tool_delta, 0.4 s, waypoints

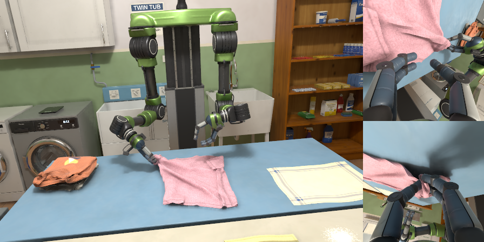R -167 547 1120, 58 81 0, -40 28 87, 0, tips 0 -6 146, 12 5 147, -12 6 148. L 62 471 1151, -66 75 -6, -75 -66 -7, 26, tips 0 22 146, 12 -21 147, -12 -21 147. Base. Camera 1458, -2 31 95, 100 6 0

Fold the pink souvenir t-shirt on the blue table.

R515506500495511493500t500529482i500477488m500475486 L510469479533505499501t500500500i500500500m500499500 B500500500
